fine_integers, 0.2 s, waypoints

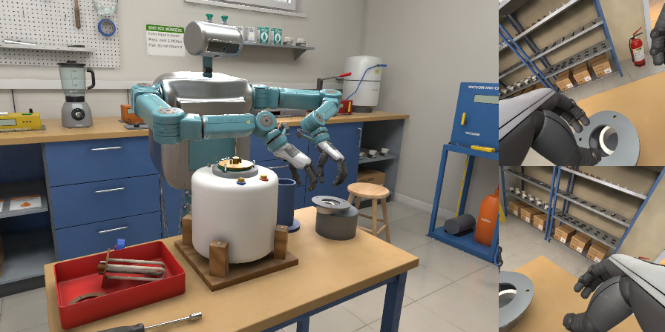R 575 109 916, -6 37 -93, 99 15 0, 34, tips 15 22 124, 24 72 125, 6 72 125. L 519 265 888, 10 -20 -98, -93 -38 -2, 36, tips 15 -21 125, 24 -72 125, 6 -72 125. Base. Camera 1374 -579 1243, -83 50 -26, 51 86 3
57471,10904,91641,-18433,-21443,-3597,3432,1519,2247,12435,2360,7163,12529,641,7194,12515,51920,26455,88807,25024,-16885,2892,3581,1521,-2133,12454,2397,-7221,12511,618,-7207,12521,0,0,0

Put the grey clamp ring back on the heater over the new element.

57180,14967,87899,-19049,-21778,-3005,3572,1518,2120,12437,2363,7196,12537,644,7220,12522,51843,31422,86716,25176,-16340,3162,3576,1551,-2118,12452,2429,-7199,12508,615,-7214,12517,6,14,3
